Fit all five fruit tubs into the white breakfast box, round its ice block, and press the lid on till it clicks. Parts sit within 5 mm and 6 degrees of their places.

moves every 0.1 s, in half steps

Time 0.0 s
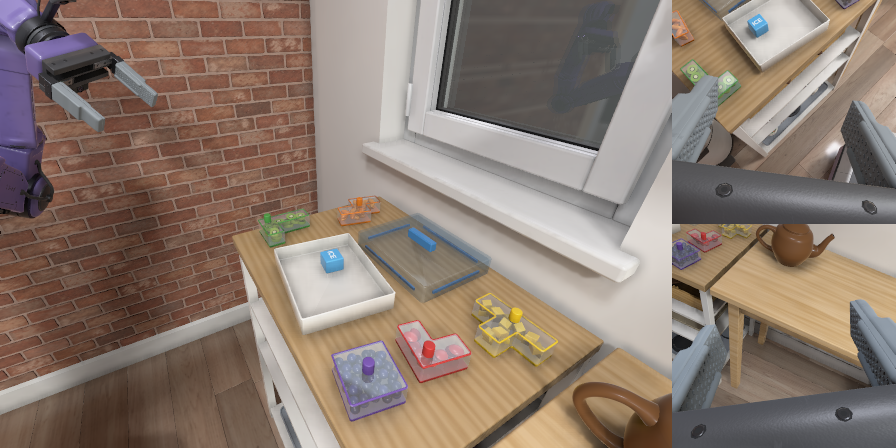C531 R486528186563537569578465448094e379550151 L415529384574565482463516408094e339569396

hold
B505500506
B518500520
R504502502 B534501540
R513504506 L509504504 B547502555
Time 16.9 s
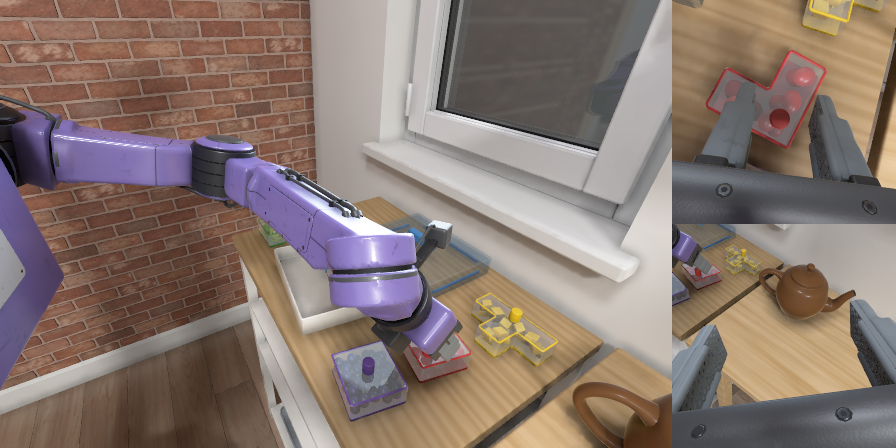C531 R531528221546537581587465467094e434550164 L531593326546582534559500420042e452548372

L499522502
L499512502
hold
hold
L500498500500500500460
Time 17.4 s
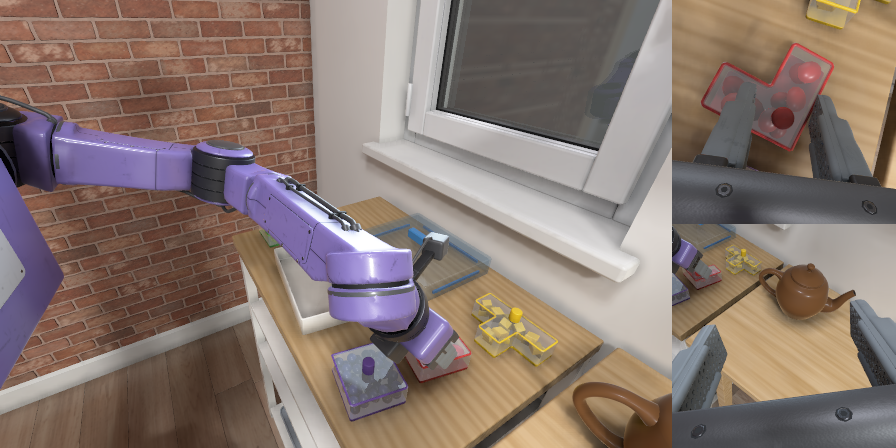C531 R531528221546537581587465467094e434550164 L531596326546582534559500420042e452550372

L500498500500500500460
L500498500500500500472
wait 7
L500498500
hold
hold
L499480502
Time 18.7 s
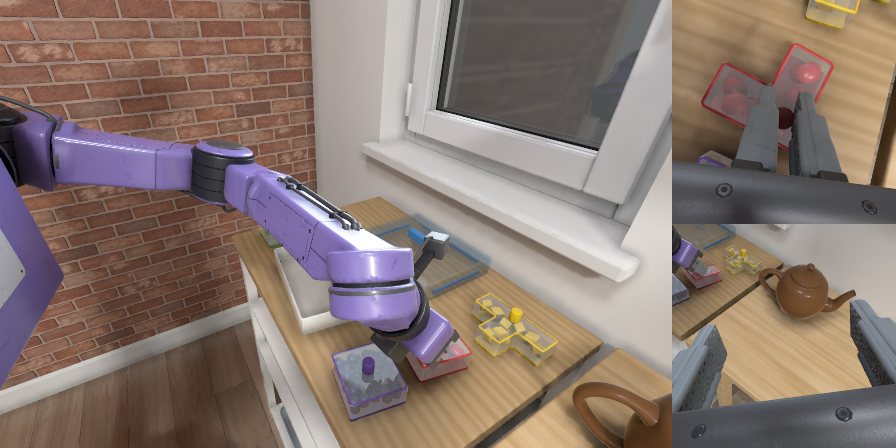C531 R531528221546537581587465467094e434550164 L531595326546582534559500420015e452549372

L499458502
L497430501500506500500
L495418502500514500500e501462521
L487420509500524500500e489472541
L478438518500532500500
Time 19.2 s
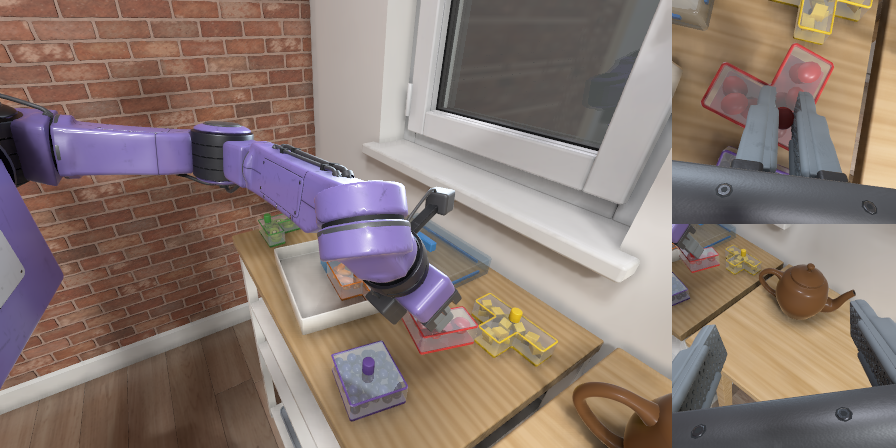C531 R531528221546537581587465467094e434550164 L530580327549582529551500414015e452543376

L466462528500540500500
L457480537500544500500
L450490542500544500500
L446494542500544500500
L443496543500544500500
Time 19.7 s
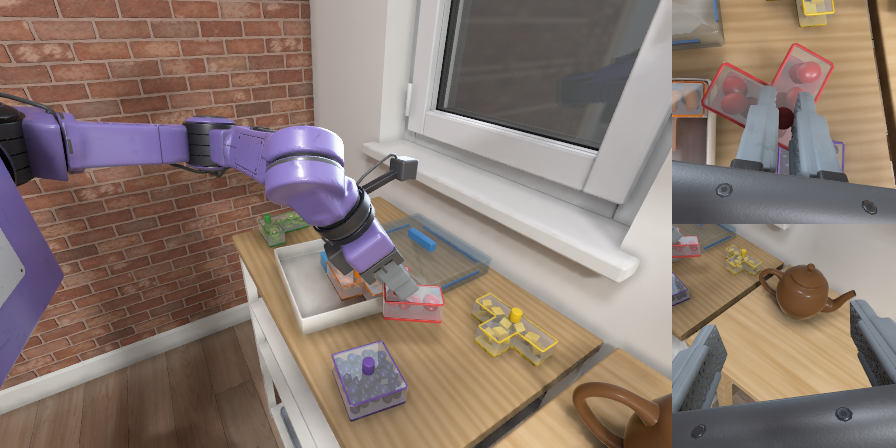C531 R531528221546537581587465467094e434550164 L520576335557582511520500402015e441544394

L443500543502544501500
L442500545502544501500
L443502543500544500500
L443502543499544502500
L443502543499544502500e407510553
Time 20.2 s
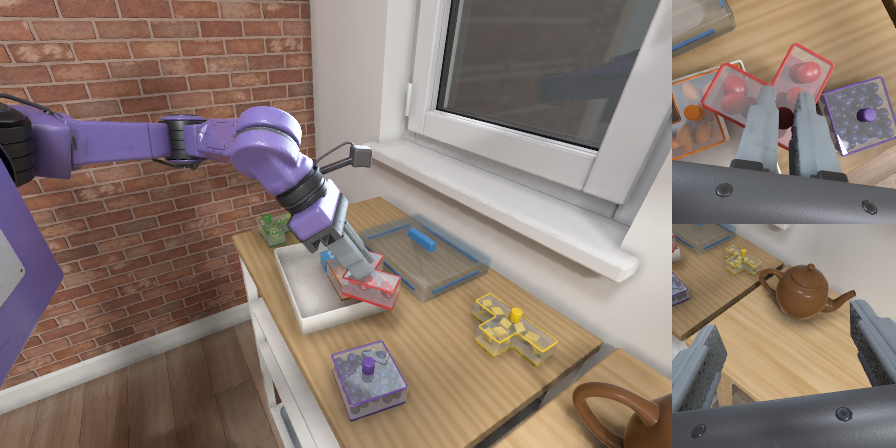C531 R531528221546537581587465467094e434550164 L507576345557582491485500401015e423547410

L442502545500544500500
L440504544500544500500
L440504544500544500500
L440506544500544500500
L440506544500544500500
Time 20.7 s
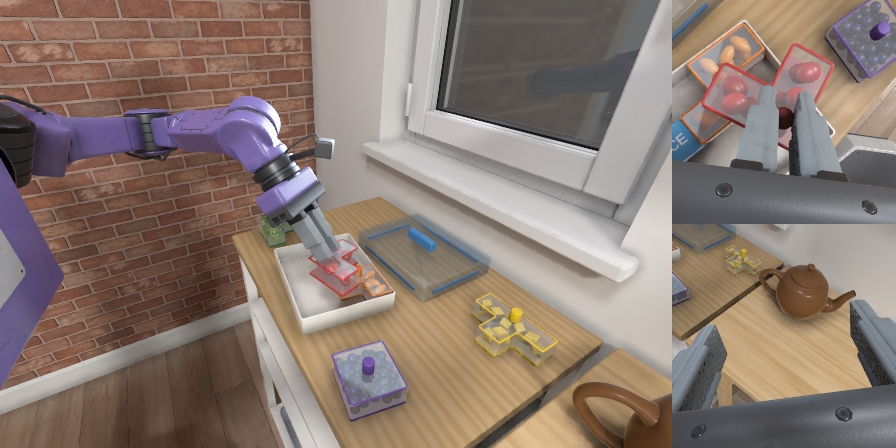C531 R531528221546537581587465467094e434550164 L493577355551582473452500412015e401546419

L442508545502544501500
L444508542501546503500
L451508536499544502500
L462508528500538500500
L475508519500528500500
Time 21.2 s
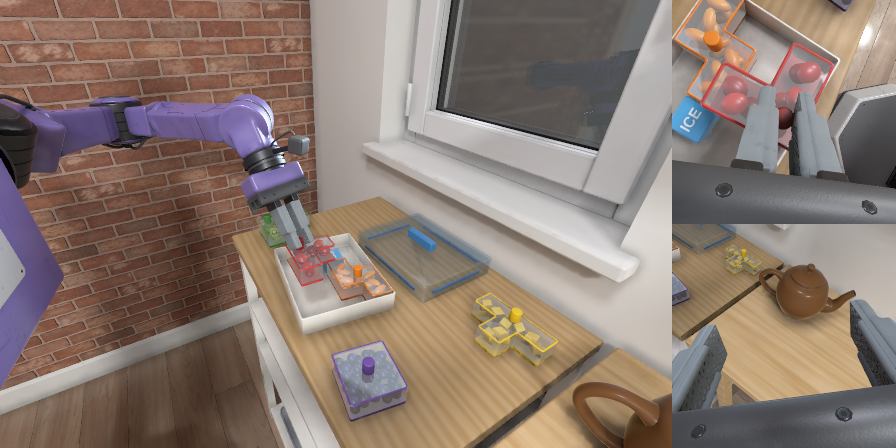C531 R531528221546537581587465467094e434550164 L482579363539582458427500432015e386540422

L487506509500516500500
L494502504
hold
hold
hold
L499512497
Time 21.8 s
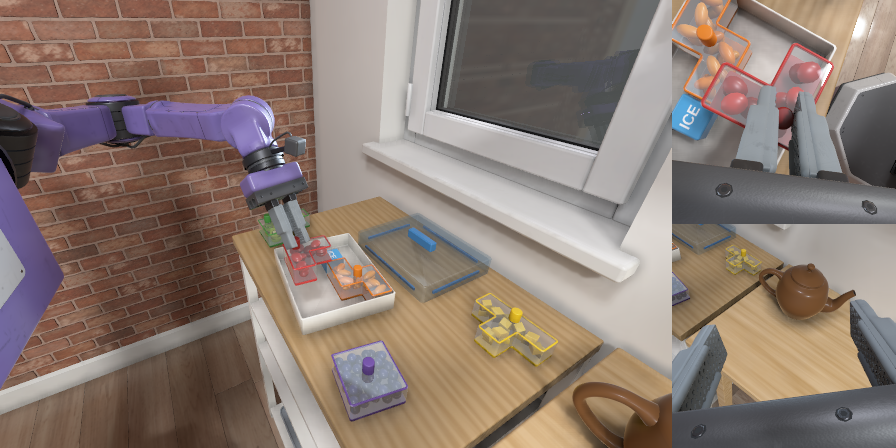C531 R531528221546537581587465467094e434550164 L481579364537582456424500436015e384540422

L500522496
L498530495
L499528497
L500528500
L500530500
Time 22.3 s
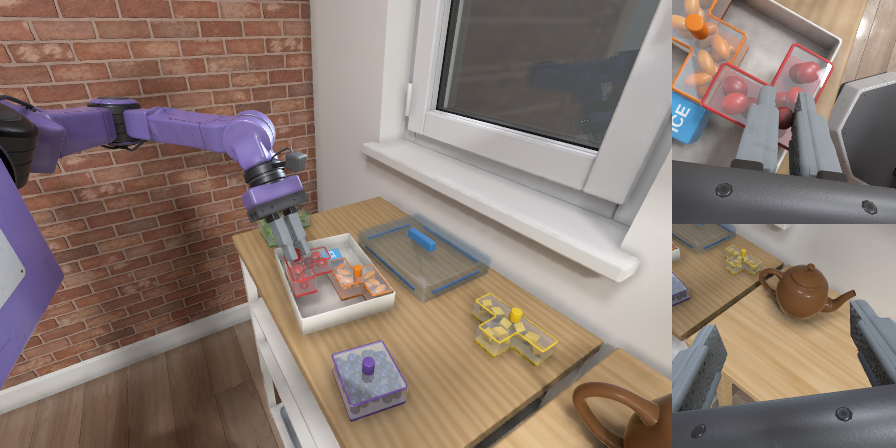C531 R531528221546537581587465467094e434550164 L481586363537582456424500436015e384541422

L500534500
L497538501
L499534502
L497528501
L500518500e499514497
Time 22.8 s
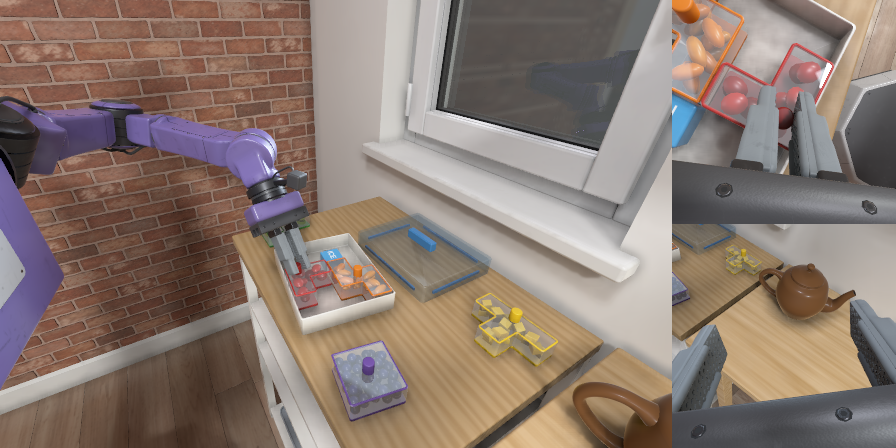C531 R531528221546537581587465467094e434550164 L481593364537582456424500436015e384542422

L500510500e501508498
L500504500e501506498
hold
hold
hold
L500500500500500500512
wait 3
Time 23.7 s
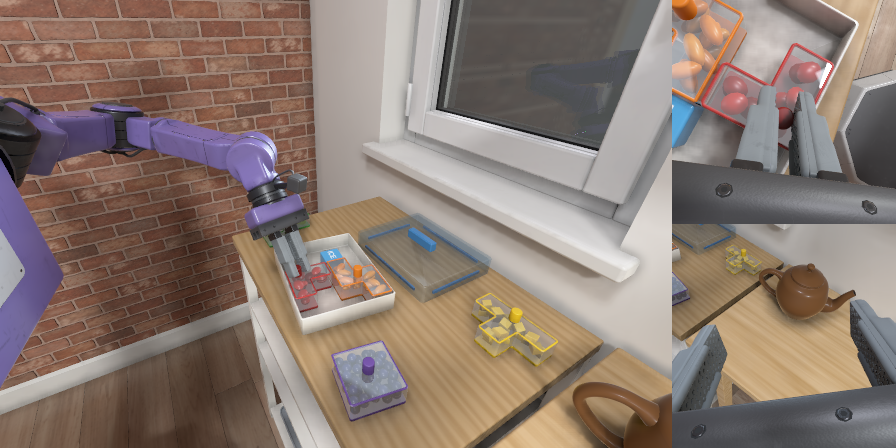C531 R531528221546537581587465467094e434550164 L481594363537582456424500435015e384544422

hold
hold
hold
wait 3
L500480500
L503458499500498500515
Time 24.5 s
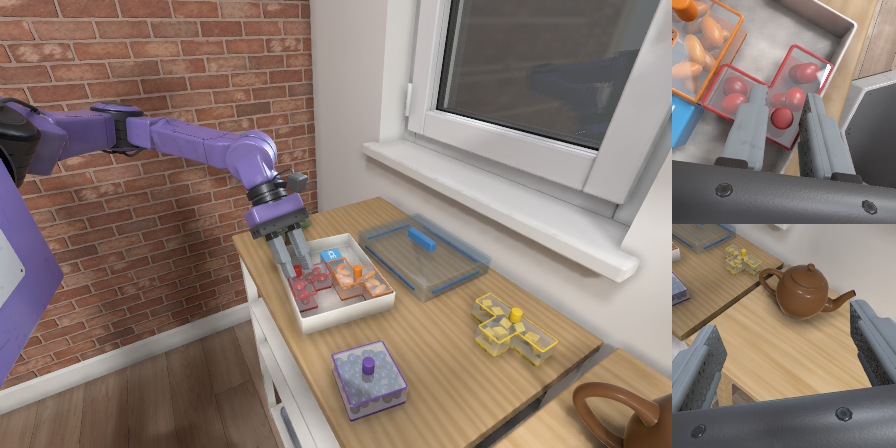C531 R531528221546537581587465467094e434550164 L481593363537582456424500435027e384544422

L518442495500492500500
L540444491501482498500
L568456484499470497500
L588472479499462497500
L604484473496458498500
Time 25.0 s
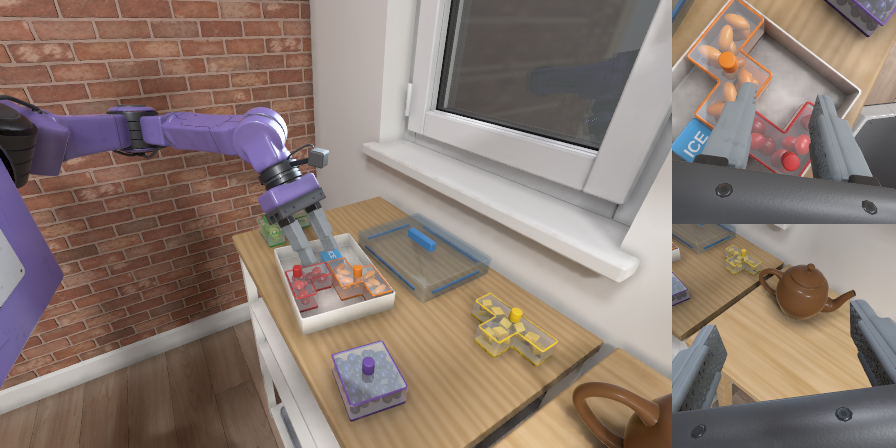C531 R531528221546537581587465467094e434550164 L493583361545581464437500422042e393545421

L612488470497456496500e608534470
L618492469497456496500e610532462
L618494469500456496500e612526453
L617496470500454496500
L617498470500454496500
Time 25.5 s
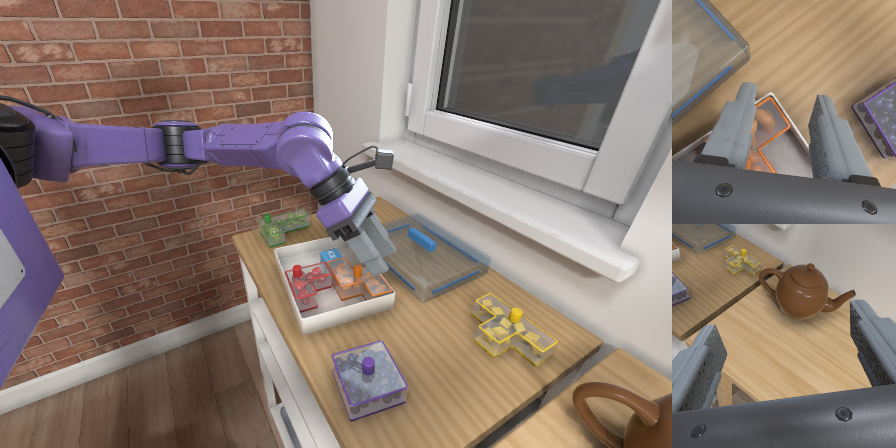C531 R531528221546537581587465467094e434550164 L519581354557580480467500406042e417551412

L617500470500454496500
L617502470500456496500
L616504472500456496500
L616504472500456496500
L614508471500456496500
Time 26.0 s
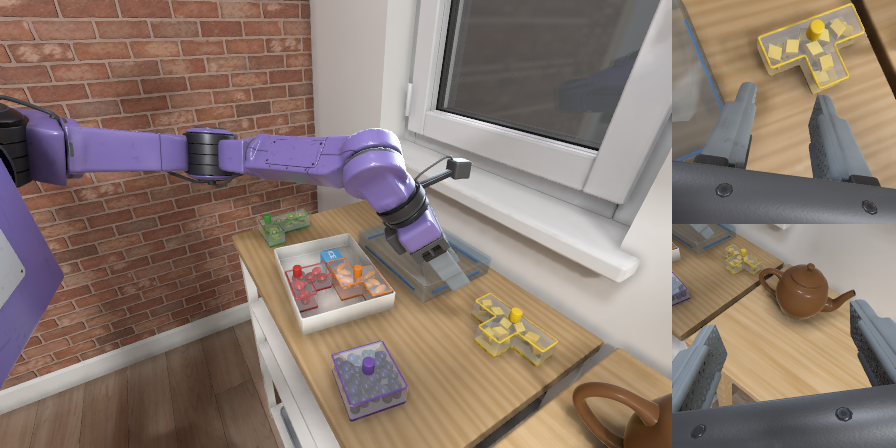C531 R531528221546537581587465467094e434550164 L546582347562579500500500400042e440549395

L612508470500456496500
L604510473500456496500
L591510478502456496500
L568512484502464496500
L546514489502472496500
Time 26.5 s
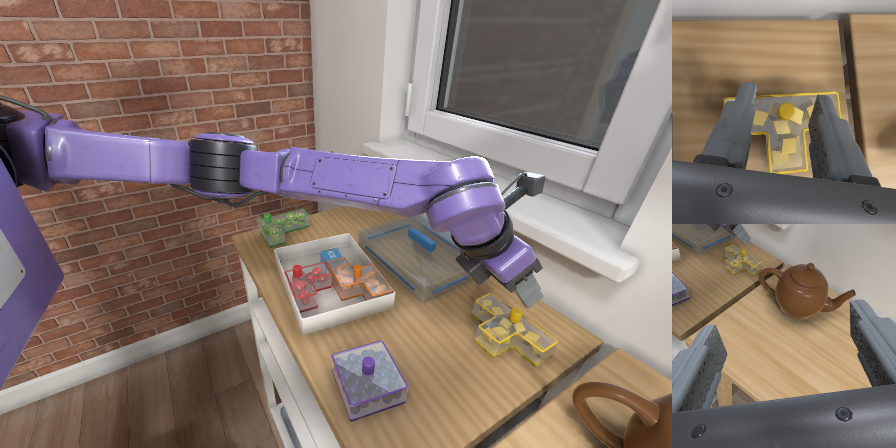C531 R531528221546537581587465467094e434550164 L566584342560578520531500405042e455544366

L524512496502484496500
hold
hold
hold
hold
hold
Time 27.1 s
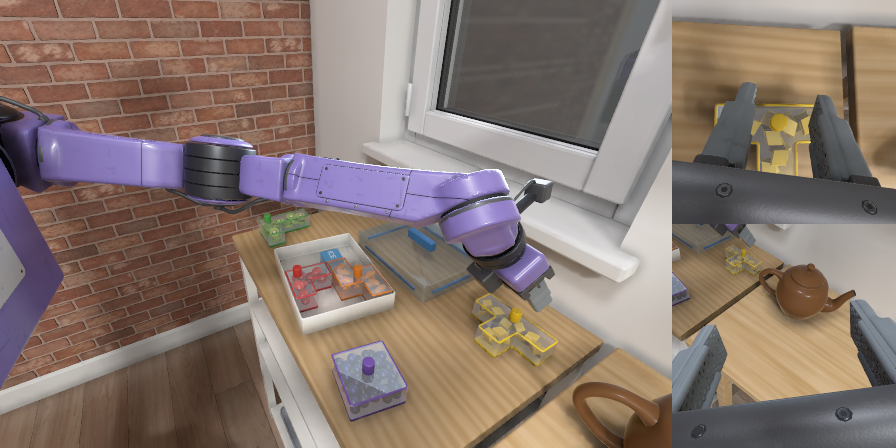C531 R531528221546537581587465467094e434550164 L568585341560577523536500407042e456543358

hold
L500518500
L501536498
L499548497
L499546497
L500534500
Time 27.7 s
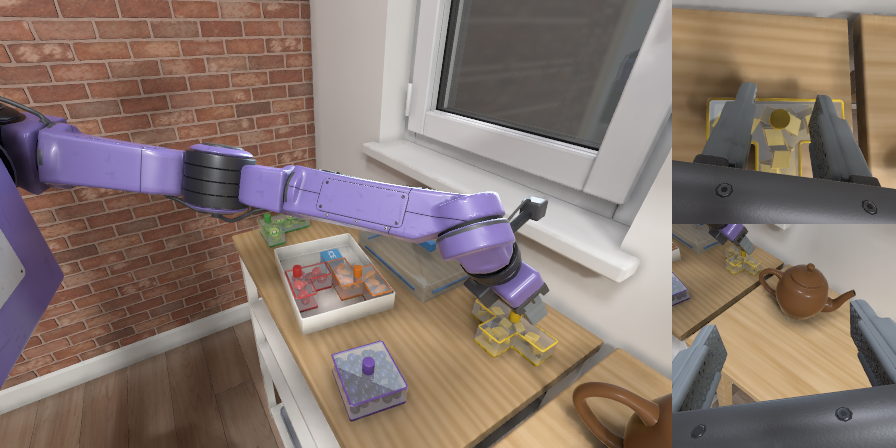C531 R531528221546537581587465467094e434550164 L568592341560577523536500407042e456546357

L500522500
hold
hold
hold
L499500502500500500460
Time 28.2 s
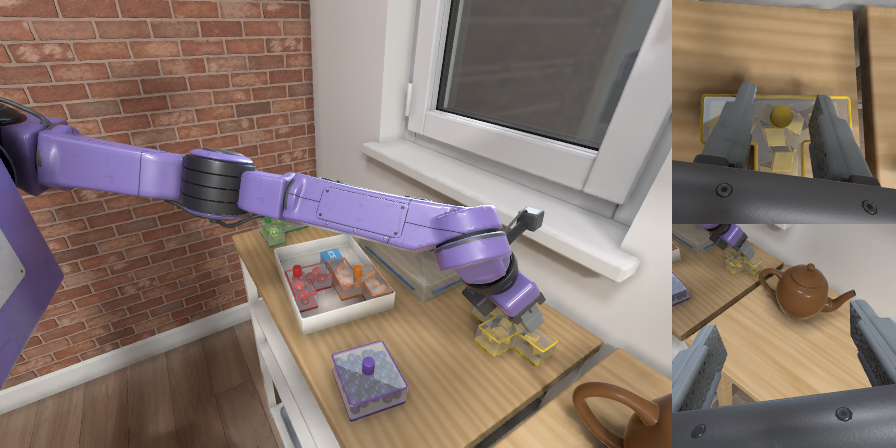C531 R531528221546537581587465467094e434550164 L568595341560577523536500407042e456547356

L499500502500500500460
L499500502500500500479
L500500500
hold
hold
L500480500
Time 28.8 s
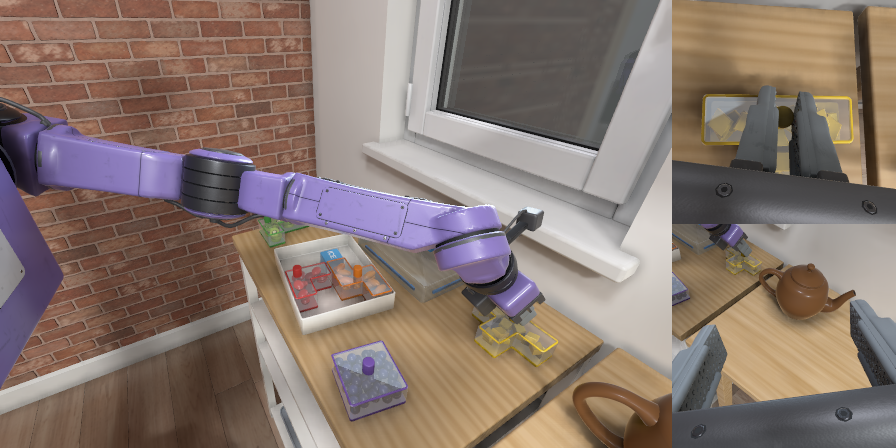C531 R531528221546537581587465467094e434550164 L568595341560577523536500407015e456547356

L500460500
L497430501500506500500e500482527
L493416501500514500500
L485418504500526500500
L476438508500534500500
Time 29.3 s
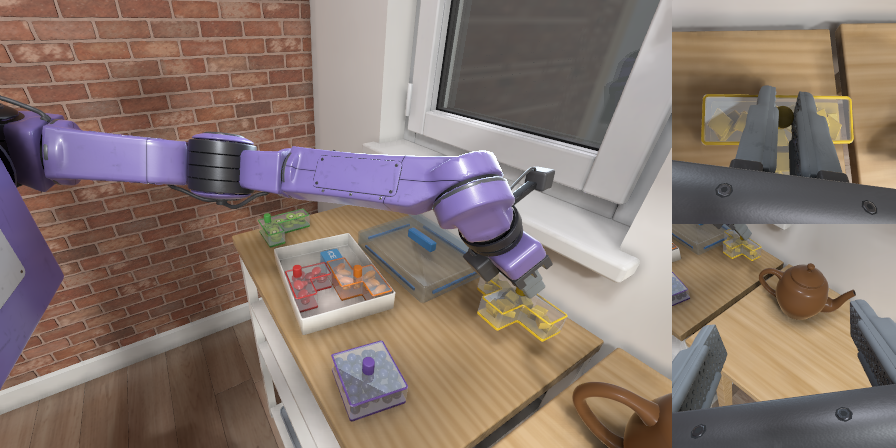C531 R531528221546537581587465467094e434550164 L567580341562577517527500404015e456543363

L463462513500540500500
L453478515500544500500
L443490517500546500500
L438494518500548500500
L437496520500548500500
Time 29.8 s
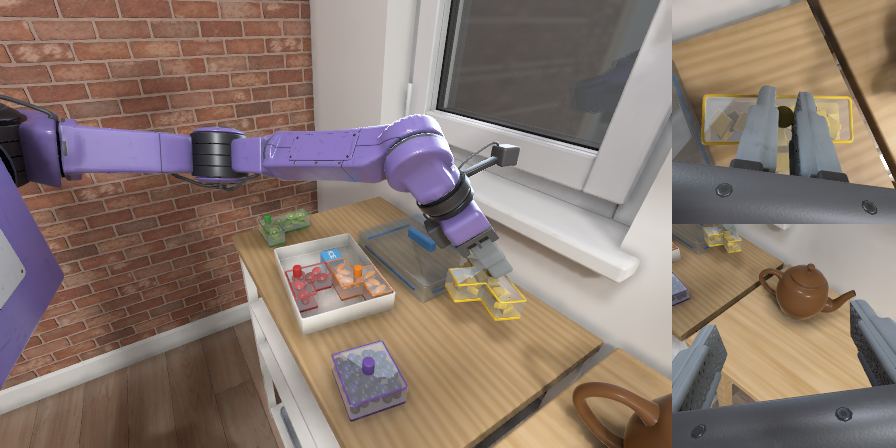C531 R531528221546537581587465467094e434550164 L555575345564576496493500400015e448547384

L437496520500548500500
L437498520500548500500
L435498519499546502500
L435500519499546502500e449514551
L435500519499546502500e449514544
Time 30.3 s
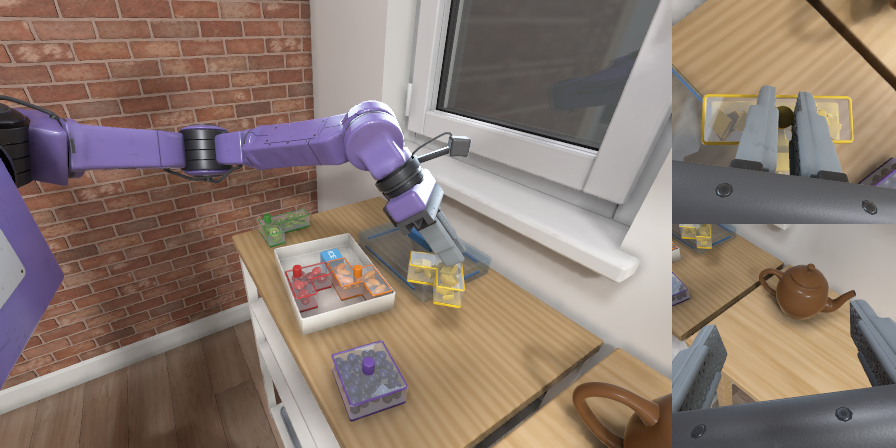C531 R531528221546537581587465467094e434550164 L541575349558577473458500409015e436550399

L435500519500548500500
L432500520500548500500
L432502520500548500500
L432504520499548502500
L434504521499548502500
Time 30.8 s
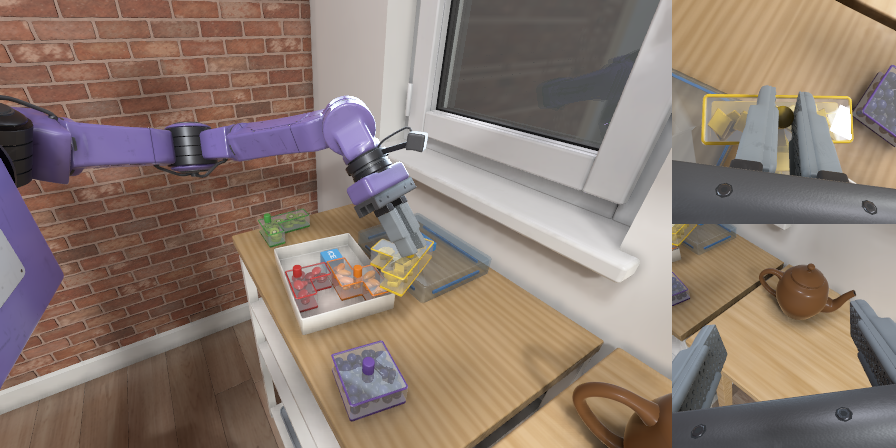C531 R531528221546537581587465467094e434550164 L526575354545577454428500430015e425551407

L433504523499546502500
L430504524500546500500
L431504522500546500500
L436504522500548500500
L444506519499546502500
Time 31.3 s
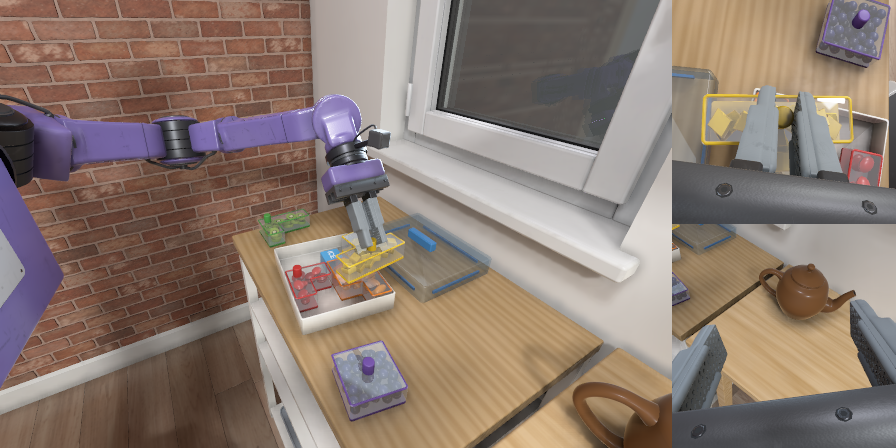C531 R531528221546537581587465467094e434550164 L511576359526577441408501460015e418549413

L457508515499540502500
L469510509499530502500
L484506506500518500500
hold
L497500501
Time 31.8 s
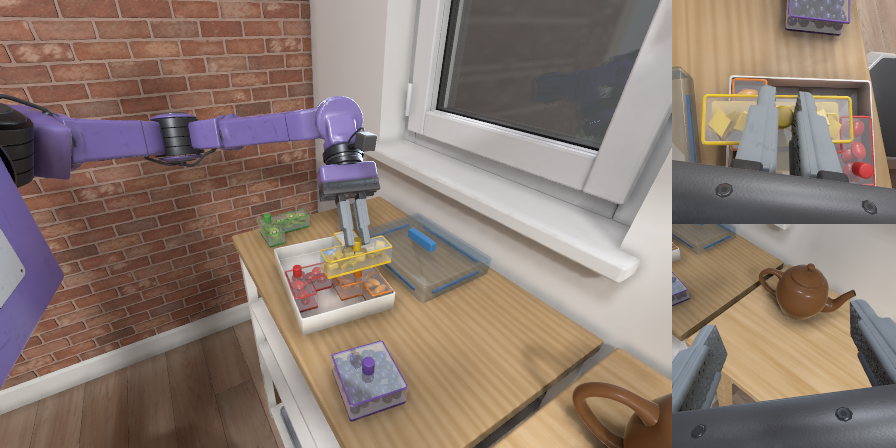C531 R531528221546537581587465467094e434550164 L506577360515577437403500477015e417547414

hold
hold
L482502478e493512501
L467504455500502500500
L453510437
L454512440
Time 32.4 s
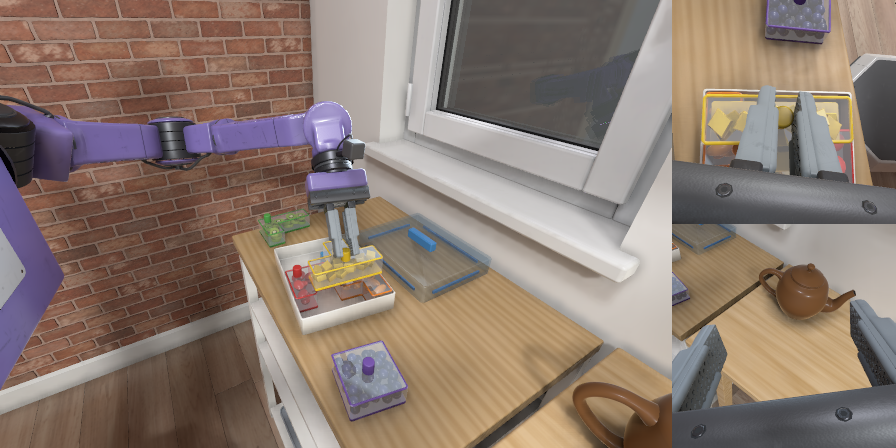C531 R531528221546537581587465467094e434550164 L500578353515577438403500478015e414549414

L464520456499502502500
L479522474
L494526490
L499526497
L500528500
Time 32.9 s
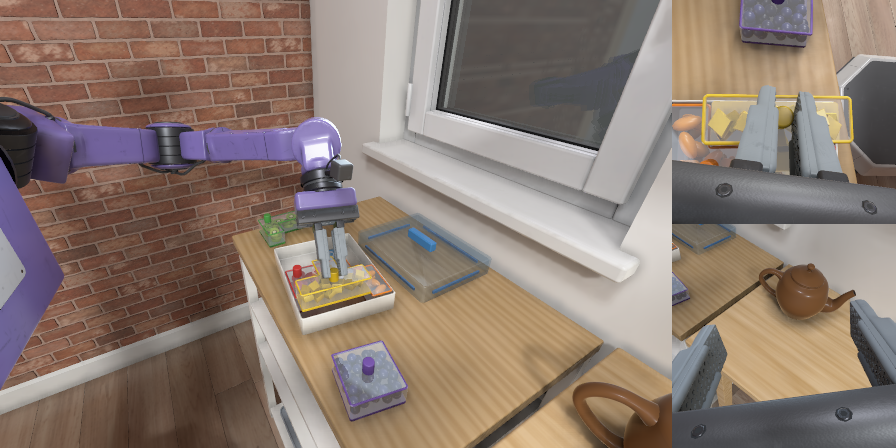C531 R531528221546537581587465467094e434550164 L497584348513577437402499478015e412552414

L499528502
L499534502
L499536502
L500534500
L500528500
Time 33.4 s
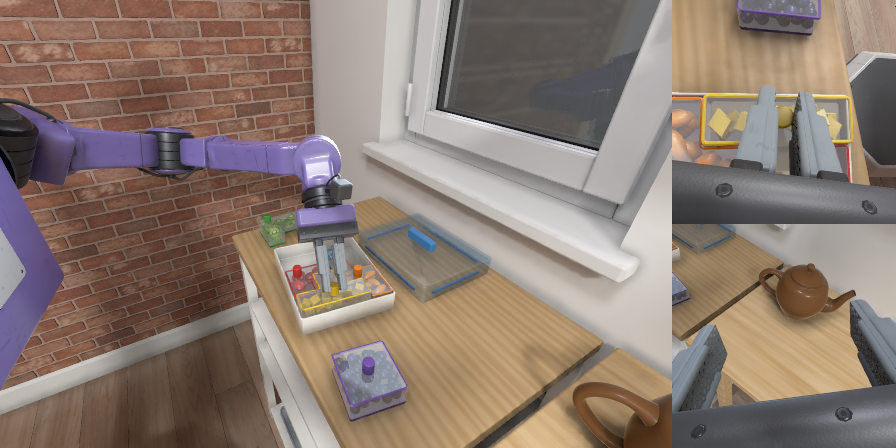C531 R531528221546537581587465467094e434550164 L497591348513577437402499478015e411554414

L500520500
L500510500
hold
L498500499
hold
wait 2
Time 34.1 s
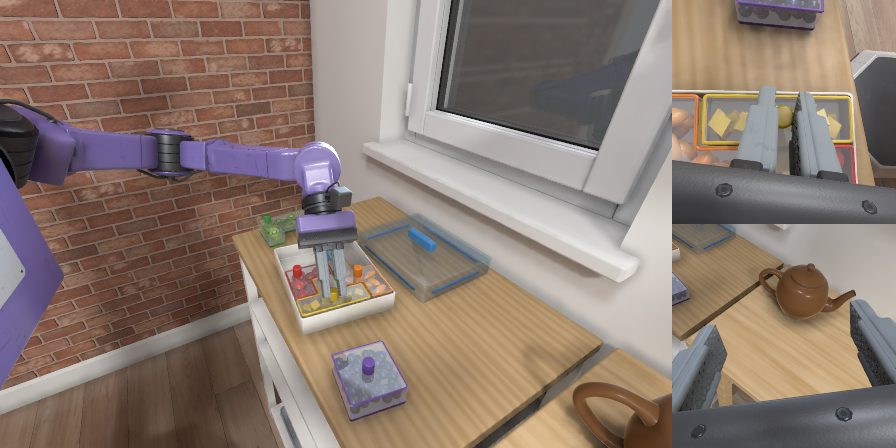C531 R531528221546537581587465467094e434550164 L497593348514577437402499478015e411555414

L500500500500500500512
hold
hold
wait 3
L500478500
L501458498500498500515
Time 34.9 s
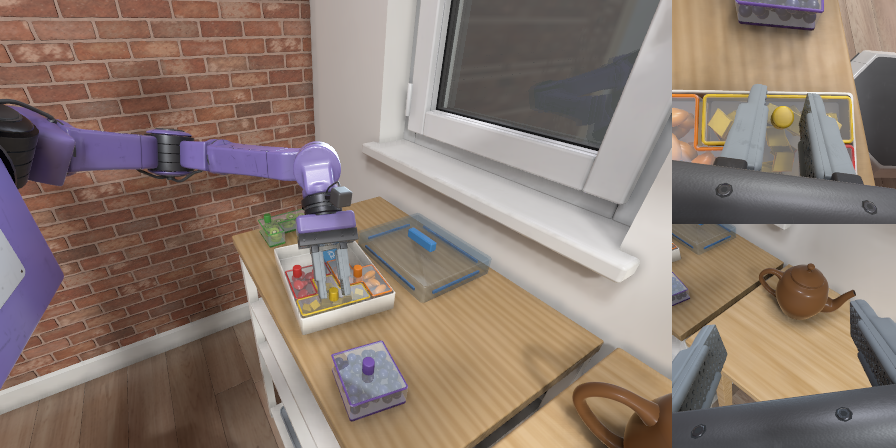C531 R531528221546537581587465467094e434550164 L497593348513577437402499478027e411555414

L506442487503490499500
L511446474504480500500e512492497
L519456456506468501500
L526472442507460504500
L531484428507456504500
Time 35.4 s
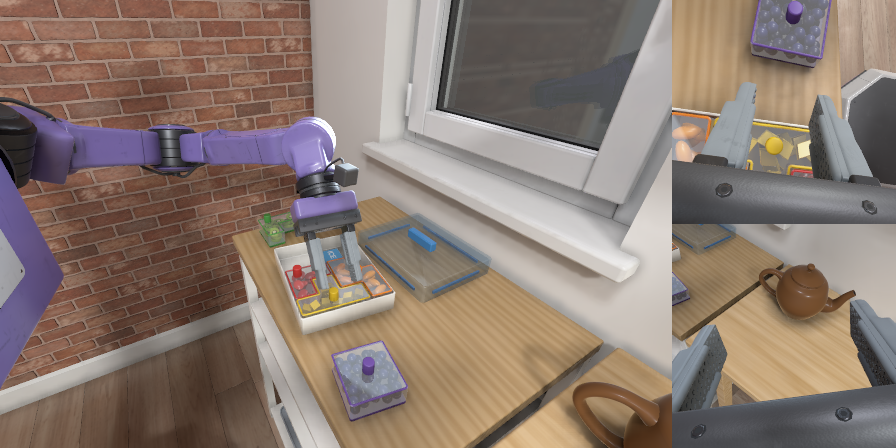C531 R531528221546537581587465467094e434550164 L500582341523579443408500462042e414553413

L532492422507456504500
L532498420507454504500
L532504422506454505500
L528510429506454505500e561510452
L525514439505454504500
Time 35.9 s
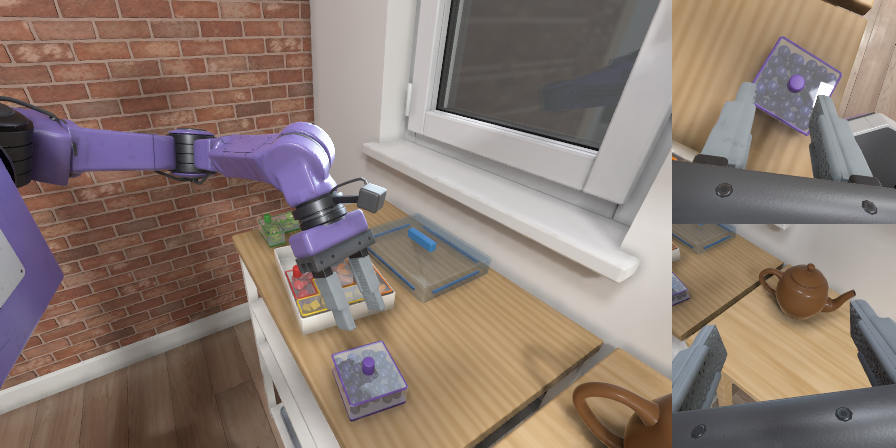C531 R531528221546537581587465467094e434550164 L507582324537583459426500433042e428553405

L518518453505462504500
L513518469503470504500
L506514483
L504506493500492500500
L500502500
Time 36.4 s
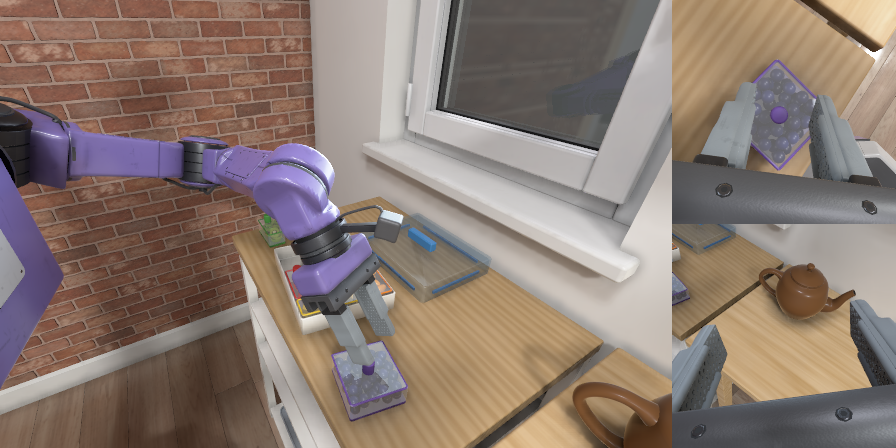C531 R531528221546537581587465467094e434550164 L510585317543585469442500419042e434555398

hold
hold
hold
L501520498
L502538496
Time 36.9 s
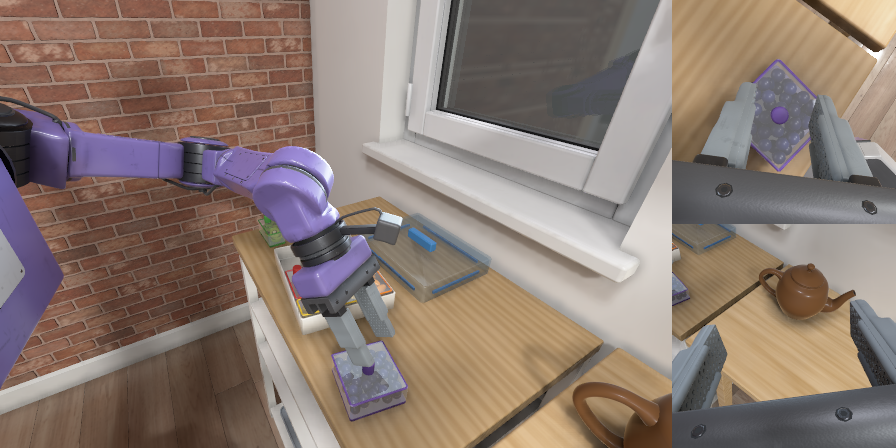C531 R531528221546537581587465467094e434550164 L510587317543585469442500419042e434555398

L502550496
L501544498
L500532500
L499520502
L499510502
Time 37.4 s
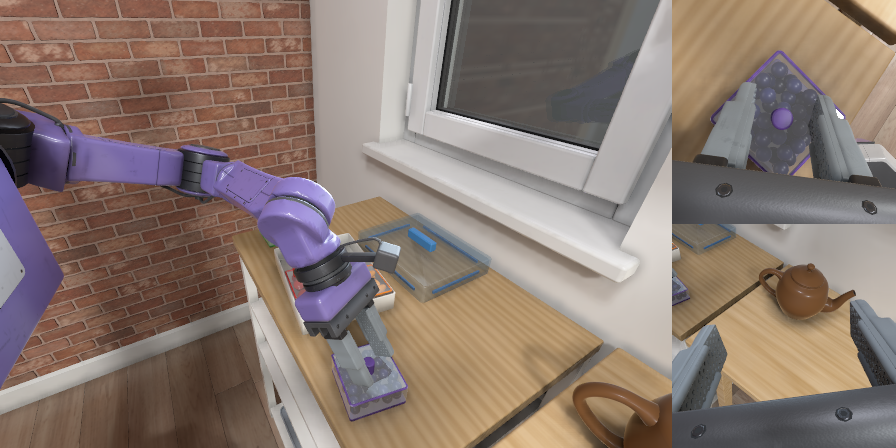C531 R531528221546537581587465467094e434550164 L510595317543585469442500419042e433559398

hold
hold
L500500500500500500460
L500500500500500500460
L500500500500500500460
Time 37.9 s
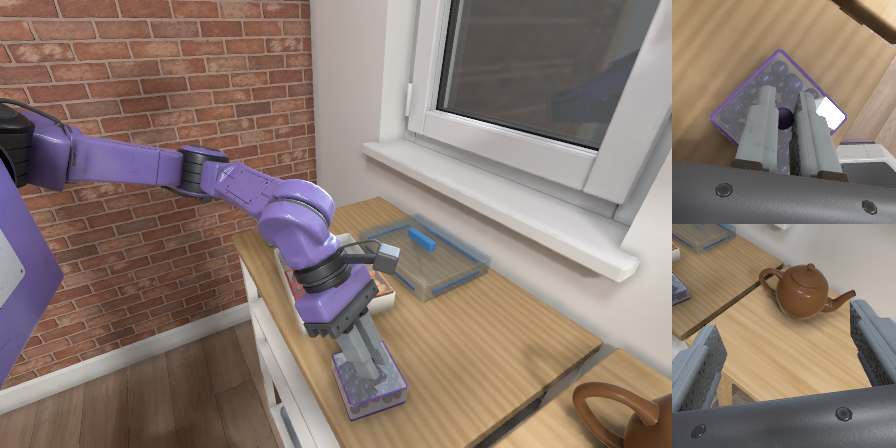C531 R531528221546537581587465467094e434550164 L510595317543585469442500419015e433559398

hold
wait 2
L498480499
L500458500
L499430502500494500500
L498416508500486500500e513464504
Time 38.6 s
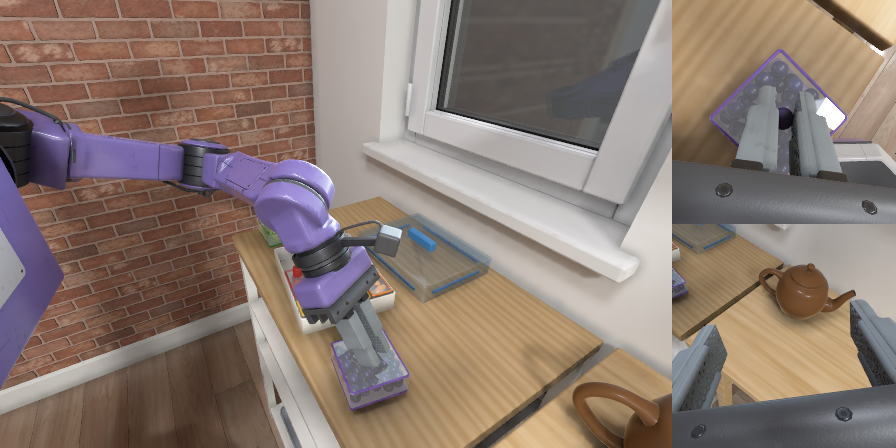C531 R531528221546537581587465467094e434550164 L510588317544585470443500418015e434556398

L492420521500474500500e507466508
L488438534500464500500
L482462551500456500500
L476478562500454500500
L471490573500452500500
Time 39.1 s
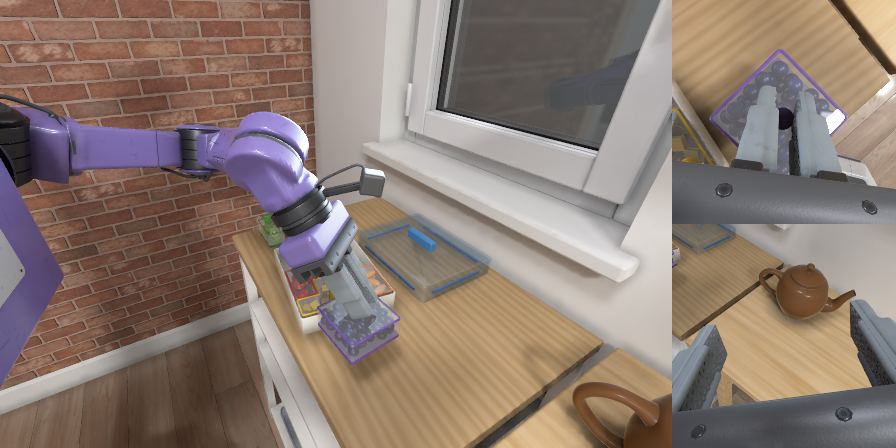C531 R531528221546537581587465467094e434550164 L506577326551585484470500405015e432550402

L468494575500452500500
L467496577500452500500
L467498577502452501500
L467500577502452501500e464490529
L467502577502452501500e465492525
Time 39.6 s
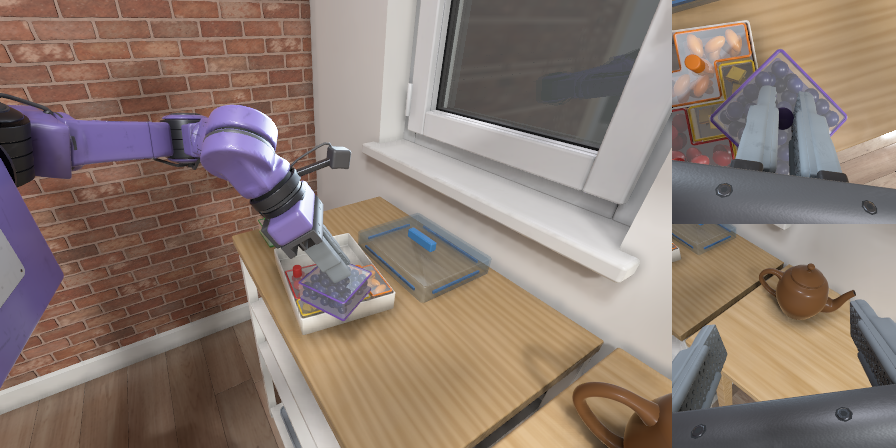C531 R531528221546537581587465467094e434550164 L499576344553585504507500400015e424546409

L465502576499452502500
L465502576500452500500
L464502578500452500500
L464504578502452501500
L464506578501452503500
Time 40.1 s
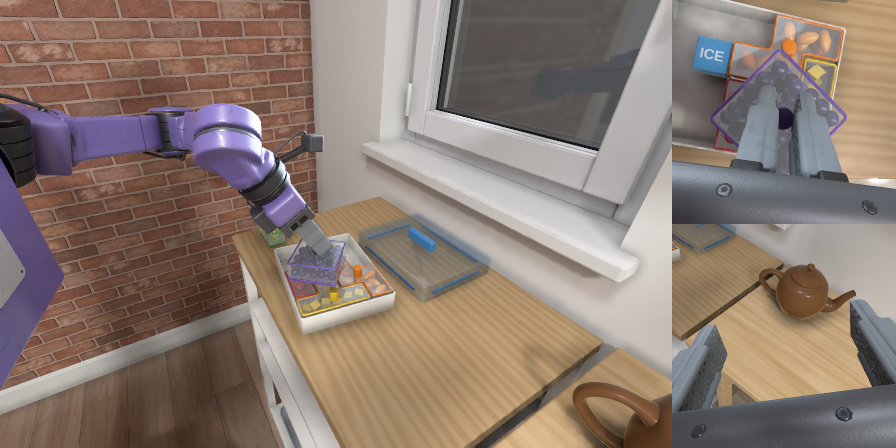C531 R531528221546537581587465467094e434550164 L491577361548585523543500410015e416544415

L462506577501452503500
L462506577500452500500
L461506575500452500500
L464506569500452500500
L468506560502454501500e481496506
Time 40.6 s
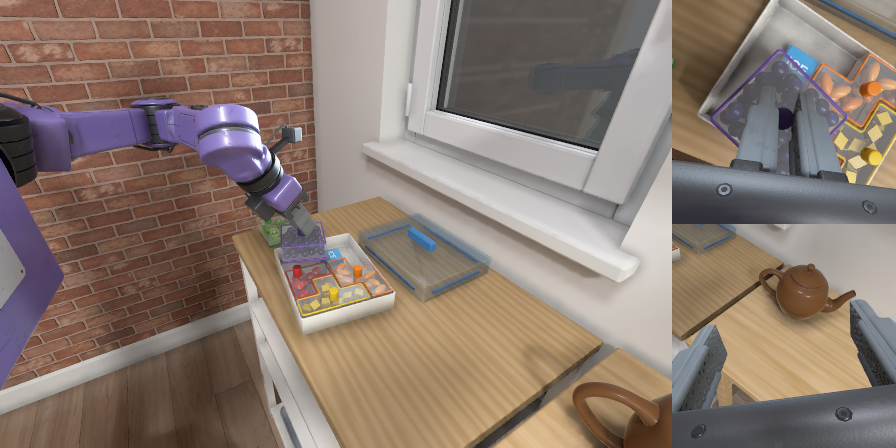C531 R531528221546537581587465467094e434550164 L483578378537585538573499432015e407541419

L477508547502460501500
L482508531500470500500
L489506517500482500500
hold
L499500502
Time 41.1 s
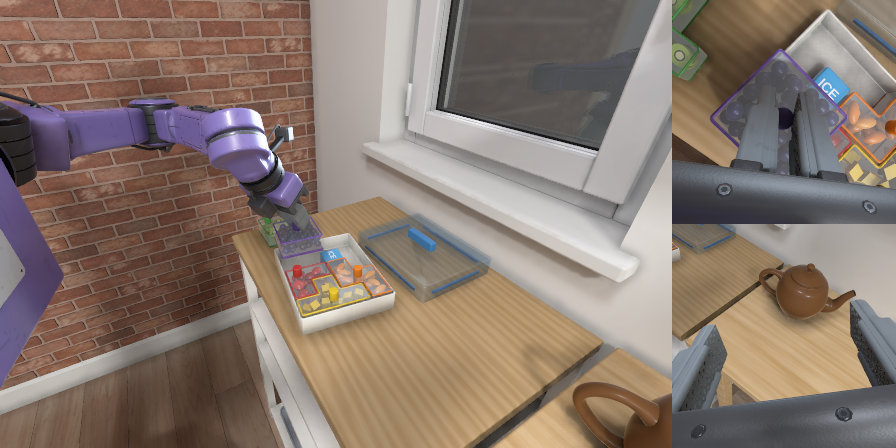C531 R531528221546537581587465467094e434550164 L480579383529585545584500446015e406541419

hold
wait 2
L500510500499500502500
L501520498
L501528498
L501528498
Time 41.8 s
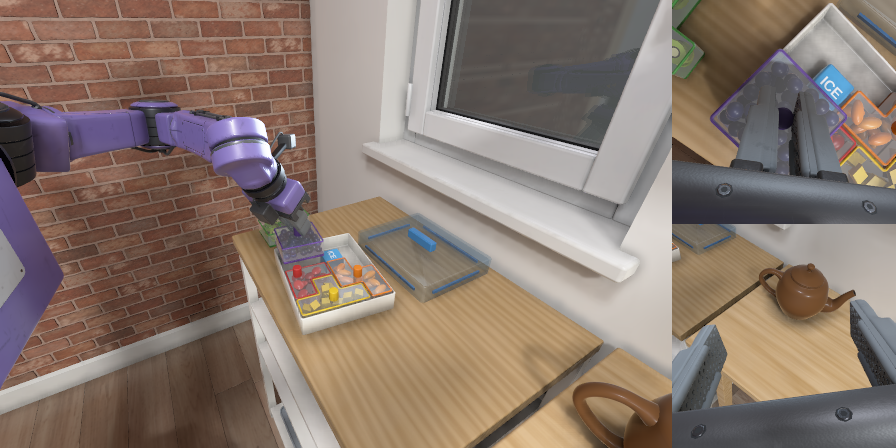C531 R531528221546537581587465467094e434550164 L480583383528585544584501446015e406542419

L500528500
L500528500
L498532499
L500536500
L498536499
